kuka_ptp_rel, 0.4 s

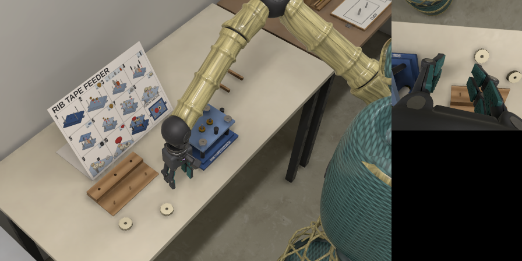R joints 122 4 60 101 -60 -61 107, 622 192 108, -1 0 -100, 44 90 0, 56. Torso joints 571. Base. Camera 154 985 1486, 28 -56 -78, -89 -46 0

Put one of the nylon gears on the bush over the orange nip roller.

PTP_REL {A1 -4.44, A2 -4.77, A3 2.07, A4 -5.52, A5 -1.97, A6 -1.42, A7 -13.37}
